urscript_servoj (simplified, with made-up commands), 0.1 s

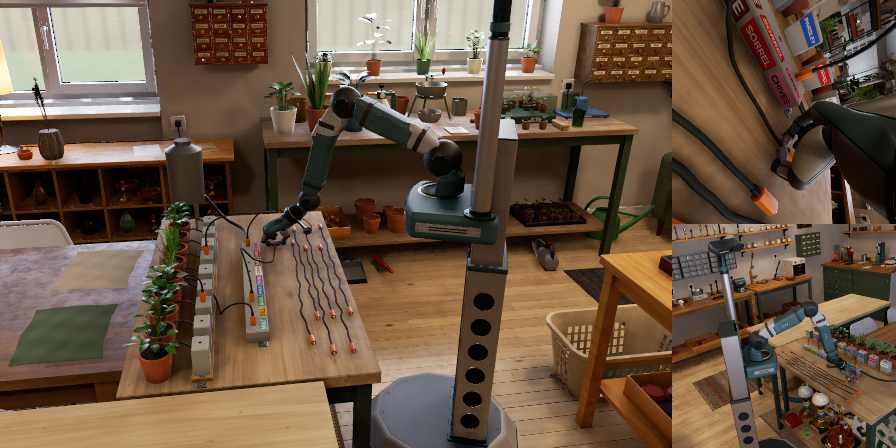R joints 6 58 108 -30 -33, 626 -63 -1, 17 -35 -92, 94 34 4, 0, tips 18 37 106, 20 52 107, 6 44 71. Torso joints 715. Base. Camera -10 1789 909, 20 -90 -39, -98 -22 1
servoj([0.1001, 1.0145, 1.8774, -0.5277, -0.5785])
rq_move(255)
set_thumb([0.018, 0.037, 0.106])
set_index([0.020, 0.052, 0.107])
set_middle([0.006, 0.044, 0.071])
set_torso([0.715])
set_base([0.000, 0.000, 0.0000])

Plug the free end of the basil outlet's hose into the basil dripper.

servoj([0.0999, 0.9918, 1.8935, -0.5244, -0.5525])
set_thumb([0.020, 0.049, 0.099])
set_index([0.022, 0.040, 0.099])
set_middle([0.006, 0.044, 0.069])
set_base([0.000, 0.000, 0.0002])
